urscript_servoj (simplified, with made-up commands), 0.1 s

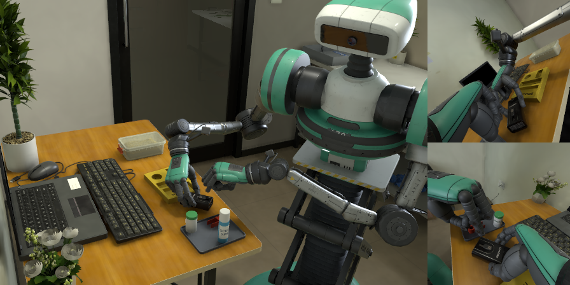R joints -23 25 40 123 79 -81 -20, 319 -342 33, -11 44 -89, 97 26 0, 41, tips 15 18 124, 23 74 125, 6 74 125, -10 42 56, -22 42 51. L joints 34 1 -73 105 8 -43 17, 314 -293 80, 20 -49 -85, -32 79 -53, 0, tips 21 -44 80, 17 -47 124, 6 -44 74, -10 -41 66, -22 -38 60. Torso joints 203. Base. Camera 1193 248 760, -76 -46 -45, -54 84 5
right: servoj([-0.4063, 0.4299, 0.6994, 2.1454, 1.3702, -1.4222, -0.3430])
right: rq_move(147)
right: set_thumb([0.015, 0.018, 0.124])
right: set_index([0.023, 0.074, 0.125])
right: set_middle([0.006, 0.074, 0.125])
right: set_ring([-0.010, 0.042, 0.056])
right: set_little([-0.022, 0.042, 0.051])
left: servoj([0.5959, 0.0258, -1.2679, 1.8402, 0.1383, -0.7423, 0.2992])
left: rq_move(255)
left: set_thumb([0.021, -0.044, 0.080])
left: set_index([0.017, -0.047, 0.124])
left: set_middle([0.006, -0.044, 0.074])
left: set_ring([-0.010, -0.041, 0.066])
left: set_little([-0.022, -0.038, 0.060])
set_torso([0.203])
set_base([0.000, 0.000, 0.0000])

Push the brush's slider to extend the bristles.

right: servoj([-0.4055, 0.4243, 0.6997, 2.1385, 1.3762, -1.4190, -0.3543])
right: rq_move(187)
right: set_thumb([0.017, 0.048, 0.116])
right: set_index([0.023, 0.060, 0.123])
right: set_middle([0.005, 0.059, 0.121])
left: servoj([0.5925, 0.0083, -1.2716, 1.8110, 0.1292, -0.7289, 0.2995])
left: set_thumb([0.022, -0.044, 0.080])
left: set_index([0.017, -0.048, 0.125])
left: set_middle([0.006, -0.044, 0.075])
left: set_ring([-0.010, -0.041, 0.067])
left: set_little([-0.022, -0.039, 0.060])
set_base([0.000, 0.000, 0.0004])
